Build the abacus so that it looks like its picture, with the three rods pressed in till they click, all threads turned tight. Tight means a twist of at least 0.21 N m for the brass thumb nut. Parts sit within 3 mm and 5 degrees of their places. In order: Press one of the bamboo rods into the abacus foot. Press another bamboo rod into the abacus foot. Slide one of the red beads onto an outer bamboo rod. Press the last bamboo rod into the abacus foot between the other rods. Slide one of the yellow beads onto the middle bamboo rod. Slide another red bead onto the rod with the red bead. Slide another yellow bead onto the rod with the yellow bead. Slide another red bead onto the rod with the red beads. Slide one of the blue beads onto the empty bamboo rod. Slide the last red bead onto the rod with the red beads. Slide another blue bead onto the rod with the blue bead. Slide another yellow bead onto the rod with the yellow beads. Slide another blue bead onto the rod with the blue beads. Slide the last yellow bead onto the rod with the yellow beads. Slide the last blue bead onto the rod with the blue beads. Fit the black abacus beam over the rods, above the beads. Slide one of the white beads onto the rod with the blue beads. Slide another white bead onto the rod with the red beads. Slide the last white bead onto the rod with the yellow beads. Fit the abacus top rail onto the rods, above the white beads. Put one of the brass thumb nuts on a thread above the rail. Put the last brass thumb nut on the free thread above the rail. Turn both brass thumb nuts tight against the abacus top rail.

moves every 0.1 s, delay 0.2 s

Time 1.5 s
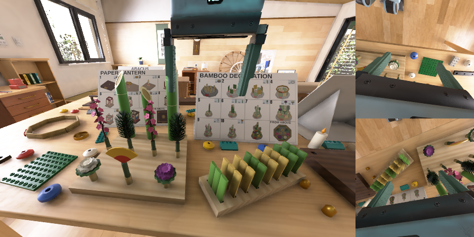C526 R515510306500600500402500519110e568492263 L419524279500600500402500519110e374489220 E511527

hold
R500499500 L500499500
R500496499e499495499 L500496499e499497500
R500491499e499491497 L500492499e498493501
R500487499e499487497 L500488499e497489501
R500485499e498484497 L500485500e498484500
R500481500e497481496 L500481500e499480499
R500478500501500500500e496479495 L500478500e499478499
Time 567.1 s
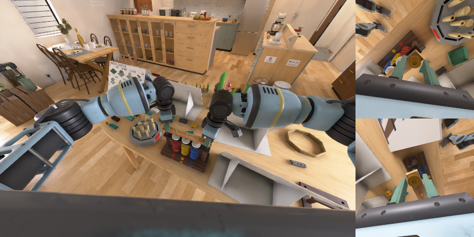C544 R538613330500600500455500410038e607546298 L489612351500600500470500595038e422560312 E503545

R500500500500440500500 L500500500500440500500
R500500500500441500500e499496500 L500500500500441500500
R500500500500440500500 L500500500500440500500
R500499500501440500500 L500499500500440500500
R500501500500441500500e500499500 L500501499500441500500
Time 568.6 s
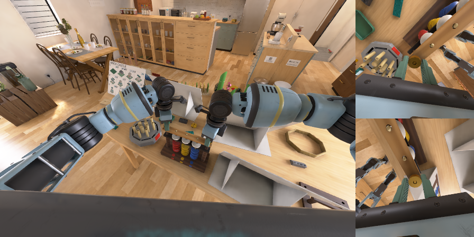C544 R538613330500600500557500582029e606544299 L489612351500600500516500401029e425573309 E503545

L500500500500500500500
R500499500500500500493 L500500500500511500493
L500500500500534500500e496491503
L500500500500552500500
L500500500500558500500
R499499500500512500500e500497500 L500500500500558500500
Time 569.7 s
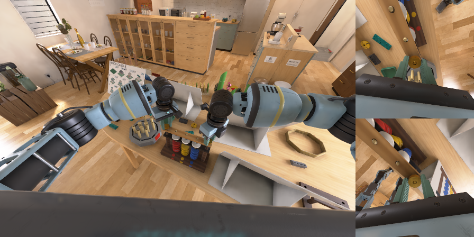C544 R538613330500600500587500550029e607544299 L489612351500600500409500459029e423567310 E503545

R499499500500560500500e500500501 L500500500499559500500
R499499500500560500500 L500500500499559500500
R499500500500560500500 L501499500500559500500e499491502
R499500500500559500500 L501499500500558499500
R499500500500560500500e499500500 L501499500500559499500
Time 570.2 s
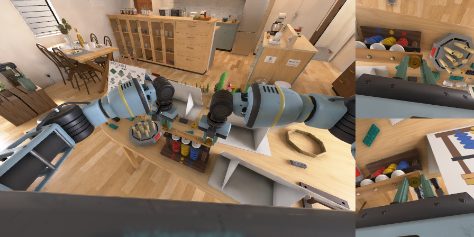C544 R538613329500600500583500444029e607544298 L489612350500600500422500563029e422563311 E503545

R499500500500560500500 L501499500500559500500
R499500500500560500500 L501499500500559500500
R499500500500560500500e499501500 L501499500499559500500
R499500501500560500500 L501499500499560499500
R499500501500559501500 L501499500499559499500e499493501
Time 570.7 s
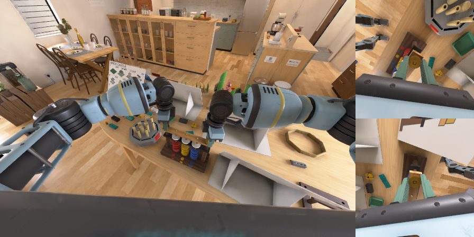C544 R538613330500600500487500401029e607546298 L489612351500600500519500598029e422560312 E503545

R499500501500559501500 L500499500500559500500
R499500501500560500500e500500501 L500499500500559500500
R499500501500555500500 L500499500500554500500
R499500500500543500500 L500499500500542500500
R500500499500534500500 L500499500500534500500
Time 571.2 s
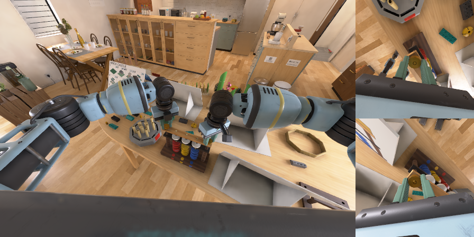C544 R538613330500600500405500467029e607546298 L489612351500600500596500527028e421557312 E503545

R499500499500531500500 L500499500500531500500e500495500
R499500499500530500493 L500499500500530500500
R499500500500531500500 L500499500500530500500
R500500500500526500500e501498500 L500499499499525500500
R500500500500515501500 L501500500500513500500
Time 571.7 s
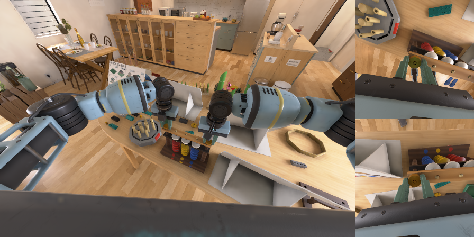C544 R538613330500600500406500533027e607547298 L489612351500600500592500461028e421555312 E503545

L501500500500504500500
L501500500500500500492
hold
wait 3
R499499500500513500500 L501500500500512500500
R499499500500524500500 L501500500500523500500
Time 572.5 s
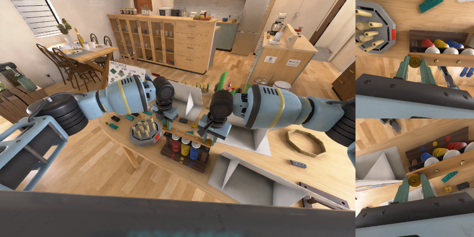C544 R538613329500600500416500554028e607547298 L489612351500600500581500441027e421555313 E503545

R500500501501519500500 L501500500500518500500
hold
R499500501 L501500499
hold
L501500499500501500511
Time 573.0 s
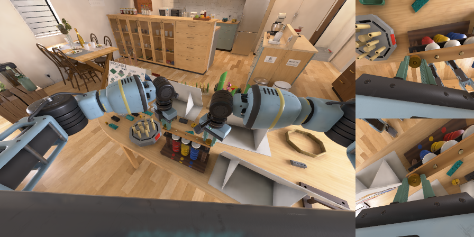C544 R538613329500600500430500571029e607547298 L489612351500600500567500426027e421555313 E503545

hold
hold
hold
R499500501500501500500 L499500501500497500500
L499500501500478500500e500498500
L500501502500458500500
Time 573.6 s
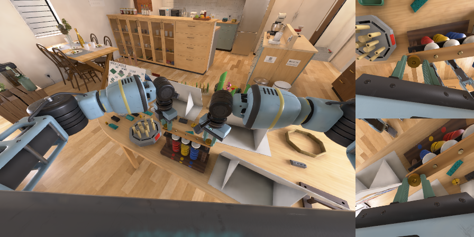C544 R538613329500600500430500571029e607547298 L489612351500600500566500425038e421555313 E503545

L500500502500449500500
L500501500500448500500
L499501500500447500500
L499500500500447500500e499502500
L499500501500447500500
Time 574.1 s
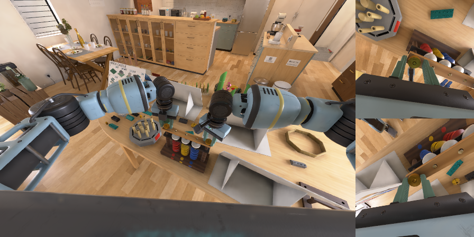C544 R538613330500600500430500571029e607547298 L489612351500600500599500485038e422556313 E503545

L500500500500447500500
L500500500500447500500
L500500500501448500500e501502499
L500501500500447501500
L500500500500447500500
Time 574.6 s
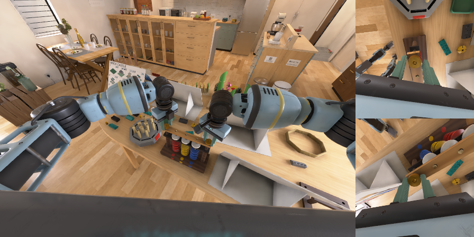C544 R538613329500600500430500572029e607547298 L489612351500600500567500574038e421558312 E503545

L500501500500447500500
L499500501500447500500e500503500
L500500500500448500500
L499500500500451500493
L499500500500469500500
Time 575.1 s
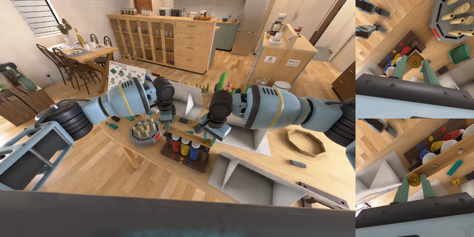C544 R538613330500600500430500572029e607547299 L489612351500600500475500597038e422561312 E503545

L499500501500489500493
L500500500500498500493
hold
L500500500500500500493
hold
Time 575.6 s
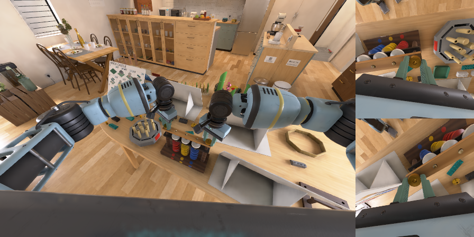C544 R538613330500600500430500572029e607547298 L489612351500600500434500575027e422562312 E503545

L500500500500500500493
L500500500500503500500
L500500500500513500500
L500500500500523500500
L500500500500518500500
L500500500500508500500
hold
